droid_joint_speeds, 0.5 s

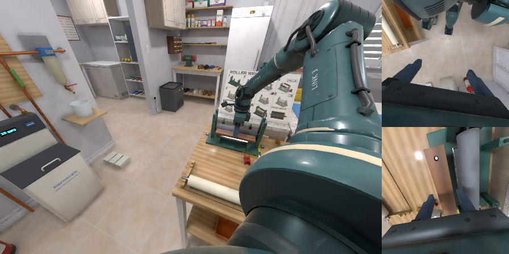R joints -29 136 -27 88 -27 46 -58, 369 -571 117, 0 -1 -100, 50 -87 1, 54. L joints 153 38 -101 113 -34 98 -106, 261 124 418, 0 0 -100, 0 100 0, 110. Torso joints 385. Base. Head -39 34. Camera 99 -55 511, 64 -51 -57, -62 -78 0

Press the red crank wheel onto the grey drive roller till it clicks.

[0.59, -0.03, -0.52, 0.25, -0.26, 0.15, 0.20, 0.51, 0.00, 0.00, 0.00, 0.00, 0.00, -0.01, 0.00, 0.00, 0.002, 0.000, 0.000, 0.000, 0.00, 0.00]
